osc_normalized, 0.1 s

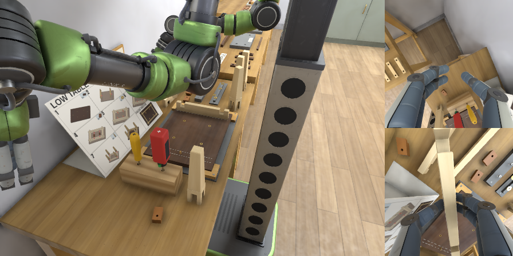R 386 -118 908, -4 -5 -100, -72 -69 6, 12, tips 0 -15 145, 12 15 147, -12 15 147. L 298 626 1115, 16 20 -97, 85 -53 3, 24, tips 0 32 145, 12 -8 146, -12 -8 146. Base. Camera -54 781 1413, 26 -75 -61, -94 -33 0

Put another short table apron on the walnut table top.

[-0.088, 0.140, -0.011, -0.001, -0.002, 0.126, 0.99, 0.000, 0.000, 0.000, 0.000, 0.000, 0.000, 0.000, 0.000, 0.000, -0.003, 0.000, 0.001, 0.000, 0.000, 0.000, 0.63, 0.000, 0.000, 0.000, 0.000, 0.000, 0.000, 0.000, 0.000, 0.000, 0.000, 0.000, 0.000]
